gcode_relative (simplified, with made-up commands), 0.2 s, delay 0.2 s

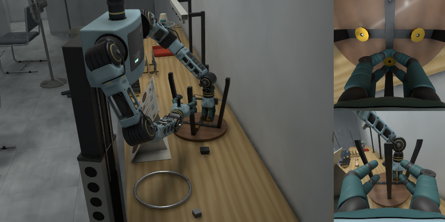R 267 232 250, 16 99 0, 99 -16 0, 46, tips 19 -31 131, 19 31 131, -19 31 131, -19 -31 131. L 346 417 63, 0 -1 -100, 17 99 0, 0, tips 20 3 130, 19 -3 131, -19 -3 131, -19 4 130. Base. Camera 531 -1342 1025, -20 87 -46, 98 20 -5

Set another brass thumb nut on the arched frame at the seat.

T1 G91 G1 X0.0 Y0.0 Z0.0 A0.0 B0.0 C0.0 S46.1
T2 G91 G1 X-0.4 Y0.5 Z-0.5
